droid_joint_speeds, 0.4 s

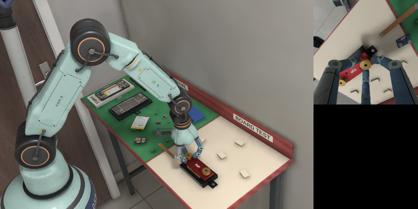R joints -9 29 112 -2 31 -37, 436 72 55, 0 0 -100, 67 74 0, 30, tips 0 -23 146, 20 11 146, -20 12 146. Torso joints 281. Base. Camera 400 -815 959, -3 81 -59, 98 -9 -18

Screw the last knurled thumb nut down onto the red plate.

[0.00, 0.00, 0.00, 0.01, 0.01, -2.07, 0.78, 0.000, 0.000, 0.000, 0.000, 0.000, 0.000, 0.000, 0.000, 0.000, 0.000, 0.000, 0.000, 0.000]
